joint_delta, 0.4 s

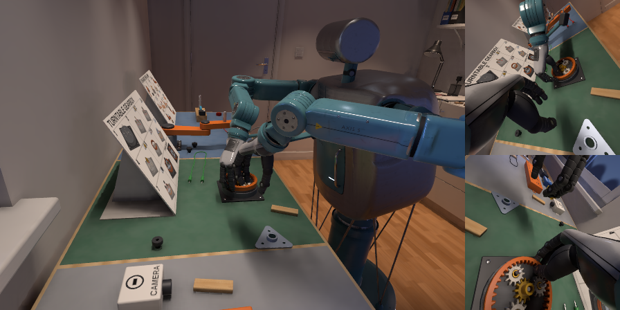R joints 110 10 -96 97 69 -56 44, 524 95 45, -4 -2 -100, 63 78 -4, 4, tips 14 35 124, 24 54 125, 6 54 125. L joints 138 71 -114 116 114 -56 -21, 502 250 133, -1 0 -100, -50 87 0, 42, tips 15 -19 124, 24 -75 125, 6 -75 125. Torso joints 132. Base. Camera 658 799 440, -17 -91 -38, -99 17 5

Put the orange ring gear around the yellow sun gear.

R494500497499494503501496t500523491i498490496m499487493 L500500500500500500500501t500500500i501500500m500501500 B500500500
